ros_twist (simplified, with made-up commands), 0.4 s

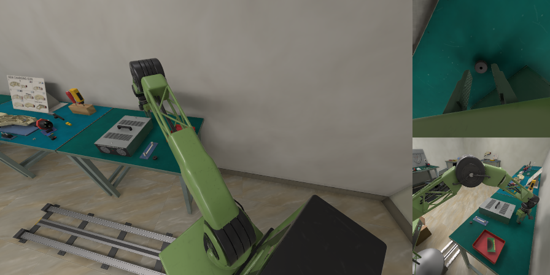R 1069 -99 32, 1 0 -100, -99 -12 -1, 42. Camera 5 142 693, 57 -47 -67, -63 -78 0

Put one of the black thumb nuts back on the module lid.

twist: {linear: {x: 0.001, y: -0.001, z: -0.009}, angular: {x: 0.01, y: 0.00, z: 0.01}}
gripper: {position: 0.042}
